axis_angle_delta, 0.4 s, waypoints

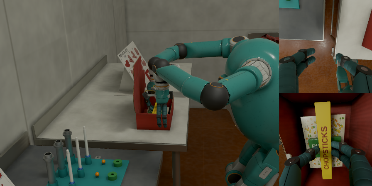R 496 2 870, 1 0 -100, 100 1 1, 26, tips 0 -22 145, 12 21 146, -12 21 146. L 422 305 941, -1 0 -100, 0 -100 0, 49, tips 0 34 145, 12 -33 146, -12 -32 147. Base. Camera 261 1567 1548, 19 -92 -35, -98 -18 -5

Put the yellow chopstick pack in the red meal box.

right position: -0.1 0.0 -0.5; rotation: 0.93 -0.36 0.10 0.1; gripper: 1.1; thumb: 0.0 0.7 -0.2; index: 0.0 -0.6 -0.2; middle: 0.0 -0.5 -0.1
left position: 0.0 0.0 0.0; gripper: 5.0; thumb: 0.0 0.0 0.0; index: 0.0 0.0 0.0; middle: 0.0 0.0 0.0
base: 0.0 0.0 0.0
